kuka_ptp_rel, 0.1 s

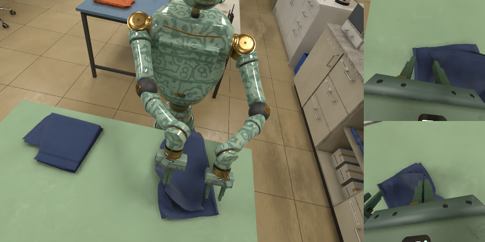R joints 63 -16 -36 47 38 -100 67, 634 25 956, 41 -2 -91, 1 -100 3, 2. L joints 58 28 -58 72 64 -84 61, 626 227 885, 41 2 -91, 0 -100 -2, 45. Torso joints 375. Base. Camera 1045 30 1756, -68 1 -74, -14 98 14

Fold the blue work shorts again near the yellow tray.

R: PTP_REL {A1 0.04, A2 -0.01, A3 -0.01, A4 -0.07, A5 -0.02, A6 0.04, A7 -0.02}
R: GRIP(0.8)
L: PTP_REL {A1 0.41, A2 0.17, A3 -0.60, A4 0.18, A5 0.37, A6 0.04, A7 0.37}
